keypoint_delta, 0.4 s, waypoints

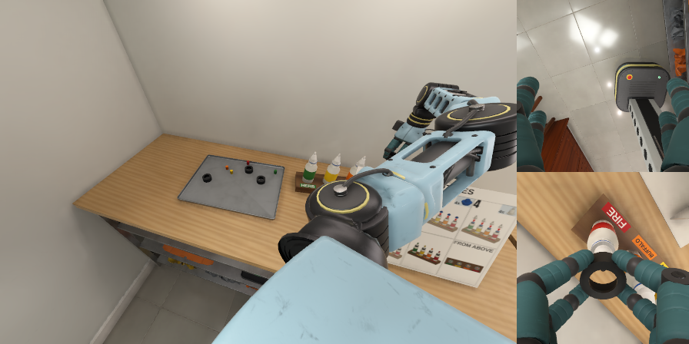R 512 411 509, 0 100 0, -81 0 -59, 15, tips 19 -16 129, 19 16 130, -19 20 131, -19 -20 131. L -527 360 -126, 0 100 0, 58 0 81, 112, tips 19 66 131, 19 -66 131, -19 -66 131, -19 66 131. Base. Head -54 44. Camera 625, 0 70 72, 100 0 0

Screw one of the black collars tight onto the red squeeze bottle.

R500536500488500491512500508t499516493i501473486m501469485r501531485 L500500500 B500500500 E501500
